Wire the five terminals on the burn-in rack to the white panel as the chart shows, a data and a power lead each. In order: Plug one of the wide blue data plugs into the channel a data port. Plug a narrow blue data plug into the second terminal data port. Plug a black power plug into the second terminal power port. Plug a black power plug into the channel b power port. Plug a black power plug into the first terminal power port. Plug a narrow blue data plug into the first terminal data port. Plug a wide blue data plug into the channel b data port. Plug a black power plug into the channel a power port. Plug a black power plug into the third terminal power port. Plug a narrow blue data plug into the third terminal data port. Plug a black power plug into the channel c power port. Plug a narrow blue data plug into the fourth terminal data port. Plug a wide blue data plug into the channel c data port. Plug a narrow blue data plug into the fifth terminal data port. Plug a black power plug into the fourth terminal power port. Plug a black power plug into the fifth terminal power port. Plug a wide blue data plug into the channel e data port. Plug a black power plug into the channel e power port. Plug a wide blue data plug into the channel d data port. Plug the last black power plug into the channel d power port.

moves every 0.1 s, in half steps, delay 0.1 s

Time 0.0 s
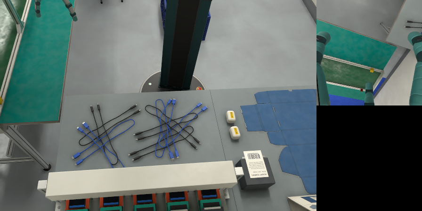C559 R406674467500600500490500401148t500416653i573542653m427542653e466620473

hold
R502504495500494500500
R505510488499486503500
R512516479498478505500
R521522471496470509500
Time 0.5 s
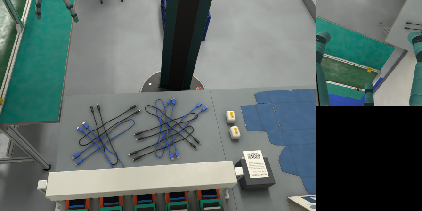C559 R407675466499600499497499400148t500416653i573542653m427542653e467623472

R533524468494468514500
R544524467493468517500
R553520467490472521500
R563516469485476523500
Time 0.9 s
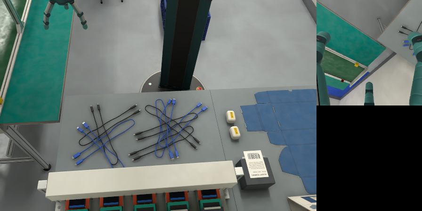C559 R415680457487599492523495403148t500416653i573542653m427542653e482648472

R568516471480482523500
R572514469476488523500
R573514468470494521500
R572514469469500518500
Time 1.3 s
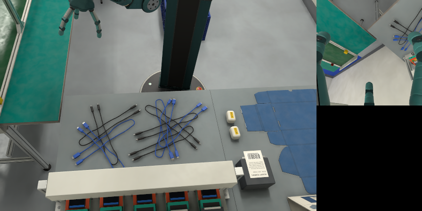C559 R430684450471592474534484407148t500416653i573542653m427542653e500666476

R569514468466504513500
R567514469463508507500
R563516469465510502500
R559518471465512497500
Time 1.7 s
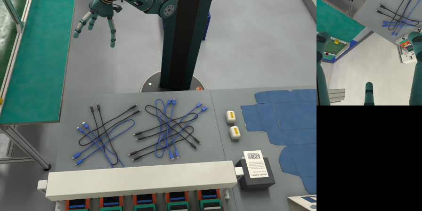C559 R444686443462580453531463412148t500416653i573542653m427542653e514675482

R555518471466514495500
R554516469467516492500
R552516470469518487500
R550518470470518484500
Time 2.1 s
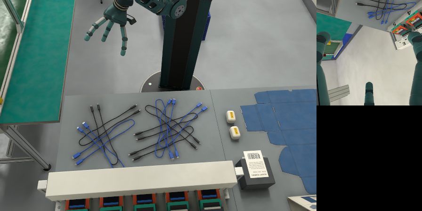C559 R456690436460569440518442421148t500416653i573542653m427542653e525679487

R547518472471518483500
R547516472475516481500
R547516472476518479500
R546516470477518476500
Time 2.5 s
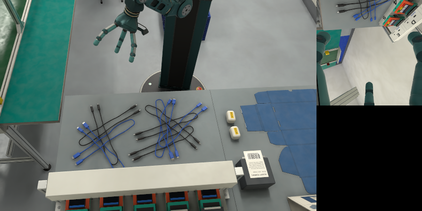C559 R466693429460562433498426433148t500416653i573542653m427542653e531681491

R544516471479518475500
R544514471480518474500
R545514473482518473500
R545514473482518473500
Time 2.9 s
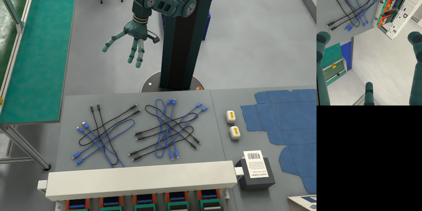C559 R476696423461559429475419447148t500416653i573542653m427542653e535682493

R542514472484518472500
R542514472486518471500
R542514472487518470500
R542514472489516470500
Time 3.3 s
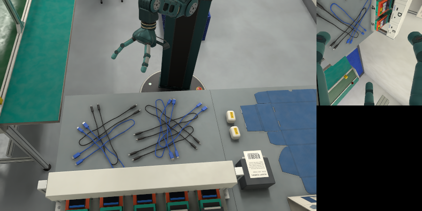C559 R485699417463559428452422461148t500416653i573542653m427542653e537682494

R540514473491516469500
R540514473491518469500
R540512473493518468500
R541512475495518467500
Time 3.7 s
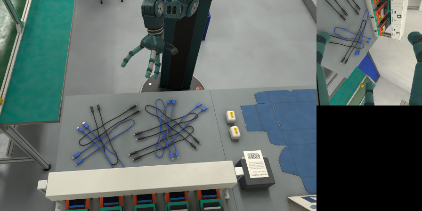C559 R494702411467563429430434473148t500416653i573542653m427542653e538682494

R541512475495518467500
R538512474495518467500
R537510475496516469500
R532508479499514471500
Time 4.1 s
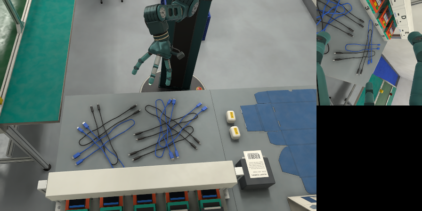C559 R501705406473567431415449485148t500416653i573542653m427542653e538682493

R528508484500512478500
R522506487500508482500
R514504493500506487500
hold
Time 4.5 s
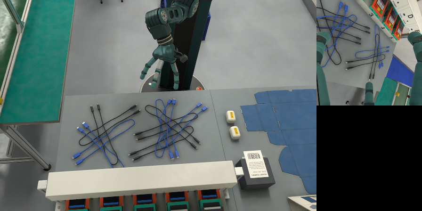C559 R507706402478571433407465493148t500416653i573542653m427542653e537682492

hold
hold
B500500498
B500500491
B500500481
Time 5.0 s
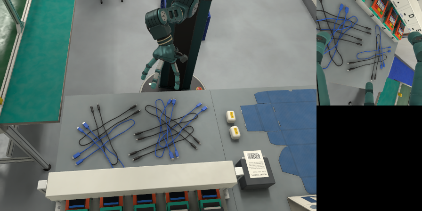C559 R507706403478571433407465494148t500416653i573542653m427542653e537682492

B500500471
B500500463
R498500501 B500500455
B500500448
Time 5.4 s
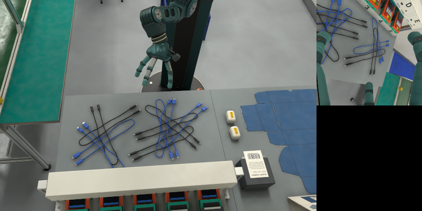C559 R496706407472571435406465502148t500416653i573542653m427542653e534682493

R498500501 B500500441
B500500434
B500500429
B500500425
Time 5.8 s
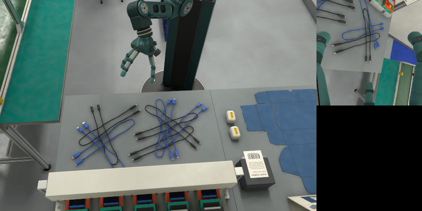C559 R476706418461571441408465519148t500416653i573542653m427542653e529682496

B500500421
B500500419
B500500417
B500500417
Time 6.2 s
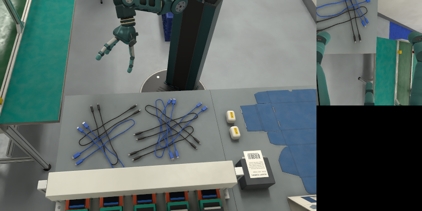C559 R453706437448571452415465540148t500416653i573542653m427542653e523682501

B500500417
B500500419
B500500422
B500500427
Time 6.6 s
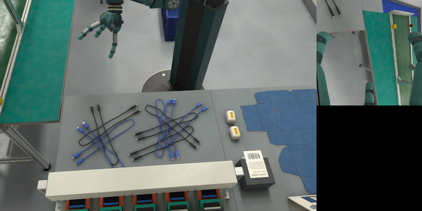C559 R436706462438571466428465559148t500416653i573542653m427542653e519682507

B500500431
B500500438
B500500444
B500500451
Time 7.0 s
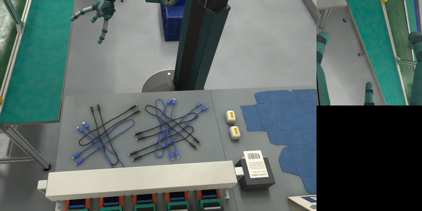C559 R426706485433571479441465572148t500416653i573542653m427542653e516682512

B500500459
B500500468
R500500498 B500500477
B500500486
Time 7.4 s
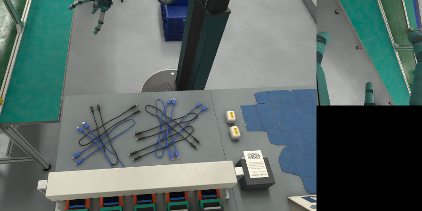C559 R423706499431571487449465579148t500416653i573542653m427542653e516682515

R500500496 B501500494
B507500499
B518500501
B530500501
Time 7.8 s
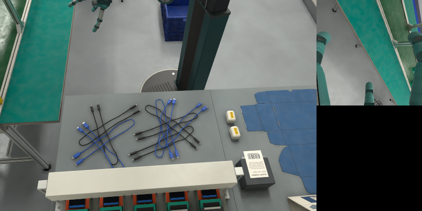C559 R422706500430571488451465580148t500416653i573542653m427542653e515682515

B541500500
B550500500
B557500500
B562500499
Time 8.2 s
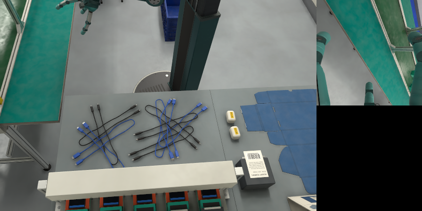C559 R403706493430571488451465580148t500416653i573542653m427542653e494682506

B566500499
B566500499
B564500500
B560500500
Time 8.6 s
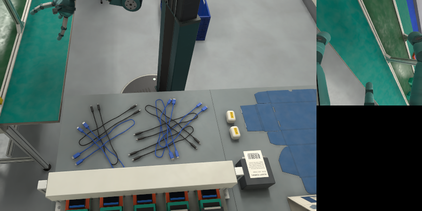C559 R381706484430571488451465580148t500416653i573542653m427542653e474682499

B554500500
R504498502 B545500499
B535500500
B523500500
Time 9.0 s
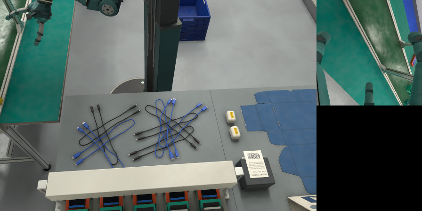C559 R356707475431571489451465580148t500416653i573542653m427542653e449682489

B511500500
B503500503
B500500512
B499500524
